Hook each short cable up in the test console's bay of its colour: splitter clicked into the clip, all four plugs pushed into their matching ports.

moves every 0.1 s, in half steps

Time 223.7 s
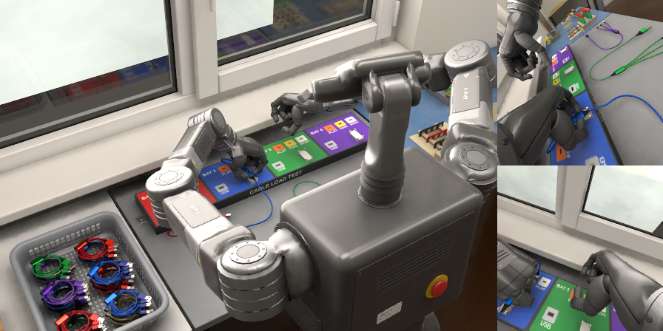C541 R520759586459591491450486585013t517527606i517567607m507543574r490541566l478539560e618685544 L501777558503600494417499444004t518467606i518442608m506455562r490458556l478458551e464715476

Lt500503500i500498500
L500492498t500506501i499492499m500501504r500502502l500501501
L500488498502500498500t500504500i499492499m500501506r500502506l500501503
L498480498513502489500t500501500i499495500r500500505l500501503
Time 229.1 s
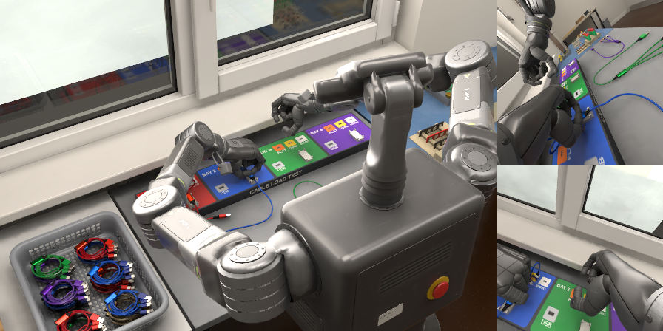C541 R520759586459591491450485585013t517527606i517567607m507543574r490541566l478539560e618685544 L501776559518598512416522449000t517456603i519446606m507455562r490457555l478458550e458721469

Li507529477
hold
Rt500502500i500498500 L497534494i507528478
R496500500t500505500i500495500 L498514496t504482487i505522486m500501503r500501502l500501501
R494502499 L500494498t501498499i501506497m500502507r500502506l501501503
R489504495t500501500i500499500 L500486500t501510502i499493501m500501507r500501506l501502507
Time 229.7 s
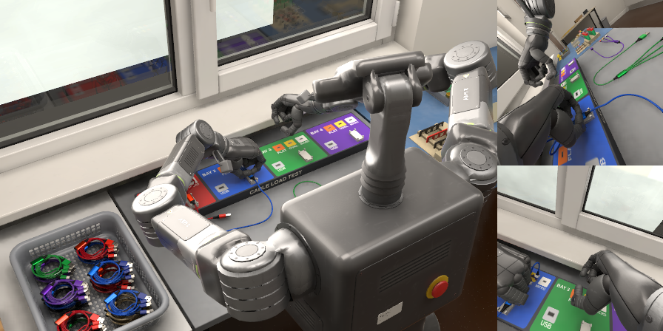C541 R520760586459591491450486585007t517531606i518563608m507543574r490541566l478539560e618685544 L501776559517598511416520450000t517457604i519448606m507457567r490458559l478459553e458721469

R487502491t501505498i501495498m500500498r500500498l501501498 L500480498t500512502i499490501m500500505r500502508l501502505
R487502487t500501500i500499500m499500500r500499500l501500500 L503460490l500501503
R489504485t500503498i501495498m500500499r500500499l501500499 L502440482m500500502l500500502
R487508485t500499501i500501501m500500501r500500501l500500501 L492422479500488496500m500500504l500500502
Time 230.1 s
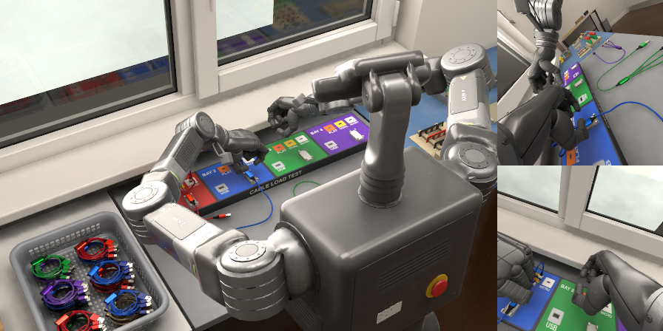C541 R517761584459591491450486585003t518534605i518560606m506543573r490540566l479539559e617688544 L501767557517598511417521449006t517468606i518438608m507457571r490460565l478461557e454718468

R483510488 L478420480497472490500r500500501e443458467
R481510488 L465446489495454486500t501499500i500501500l501500501
R483510488t500499501 L459480496492440483500l501500501
R487510489 L458504500492434479500t500499500
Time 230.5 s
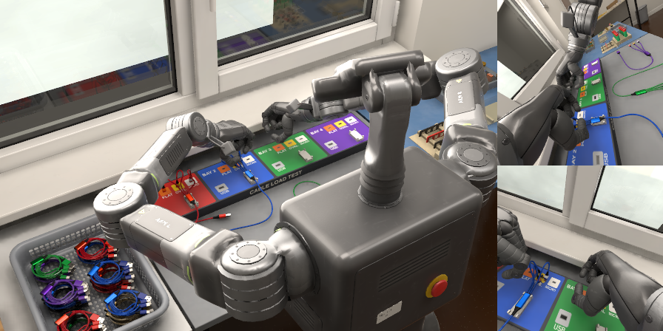C541 R514764582459591491450486585005t518533606i518561608m506543574r490540566l478539559e614691545 L494758556522596514442525423006t518468606i518438608m507457574r490460566l479461559e443711460

R487506491 L458508504492432479500
R489504491 L460512502492436481500
R491504491 L464512501492438481500e484508477
R493504493e488500503 L464514501492438481500e496550474
